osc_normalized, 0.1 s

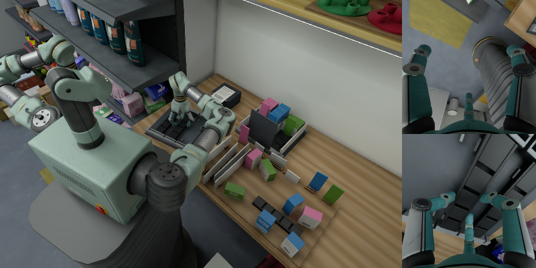R 509 56 28, -2 0 -100, 4 100 -1, 49, tips 0 -36 146, 26 15 146, -26 16 146. L 272 401 205, 0 0 -100, 68 -74 0, 142, tips 0 82 147, 71 -41 147, -71 -41 147. Base. Camera -200 -450 929, 57 32 -75, 50 -87 1

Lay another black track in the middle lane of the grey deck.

[0.000, 0.000, 0.000, 0.000, 0.000, 0.000, 0.53, 0.000, 0.000, 0.000, 0.000, 0.000, 0.000, 0.000, 0.000, 0.000, 0.000, 0.000, 0.000, 0.000, 0.000, 0.000, -1.00, 0.000, 0.000, 0.000, 0.000, 0.000, 0.000, 0.000, 0.000, 0.000, 0.000, 0.000, 0.000]
